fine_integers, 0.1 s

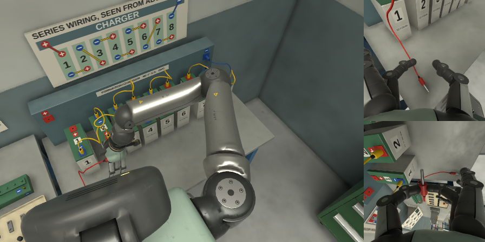R 497 -52 979, 24 30 -92, -97 3 -24, 9, tips 0 -16 128, 23 79 145, 0 11 130, -23 77 145. L 396 88 858, 65 -55 -53, -68 -73 -7, 34, tips 0 27 145, 23 -102 129, 0 -25 146, -23 -103 129. Base. Camera -35 -39 1918, 48 -31 -82, -51 -86 2
49661,-5179,97925,-19499,19428,576,902,0,-1580,12789,2303,7890,14505,0,1091,12978,-2303,7721,14487,39556,8750,85786,23246,-9607,13272,3368,0,2653,14485,2303,-10231,12905,0,-2486,14620,-2303,-10278,12892,0,0,0

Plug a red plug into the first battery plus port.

50813,-6377,100084,-20773,17624,-54,0,0,-802,12362,2303,7853,14522,0,-121,12209,-2303,7730,14480,38124,7091,84057,23284,-9576,13355,3415,0,2646,14493,2303,-10177,12901,0,-2495,14615,-2303,-10308,12936,-1,-10,2
